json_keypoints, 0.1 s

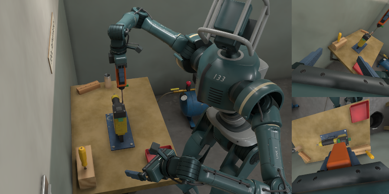R 402 -251 390, -1 0 -100, 26 97 0, 42. L 517 187 337, 34 -80 -50, -92 -40 1, 110. Base. Camera 808 826 1147, -35 -71 -61, -89 45 -1
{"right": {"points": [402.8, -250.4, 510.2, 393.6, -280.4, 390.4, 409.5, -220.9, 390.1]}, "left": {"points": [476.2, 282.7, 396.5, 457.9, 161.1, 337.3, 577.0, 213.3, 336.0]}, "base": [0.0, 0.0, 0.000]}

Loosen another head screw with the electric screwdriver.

{"right": {"points": [407.7, -228.9, 517.2, 400.1, -254.2, 397.3, 413.5, -204.3, 397.1]}, "left": {"points": [475.8, 283.4, 396.3, 457.5, 161.8, 337.1, 576.6, 214.0, 335.9]}, "base": [-0.1, 0.0, 0.000]}
